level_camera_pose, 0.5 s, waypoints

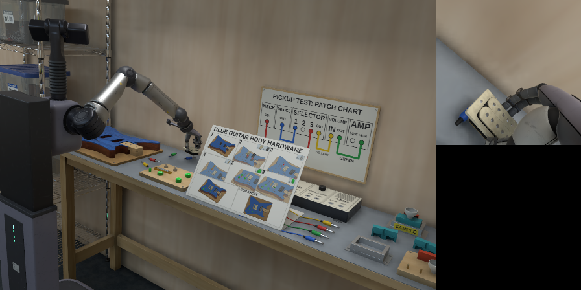R -77 587 1896, 0 100 0, 75 0 66, 40, tips 12 12 104, 20 65 105, 5 64 105, -8 34 49. Base. Camera 655, 2 28 96, 100 -8 0
R481647724500600500575500566040t500500500i500500500m500500500r500500500 B500500500

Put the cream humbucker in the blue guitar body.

R456639732500600500541500591025t501521496i499490498m500489497r500502497
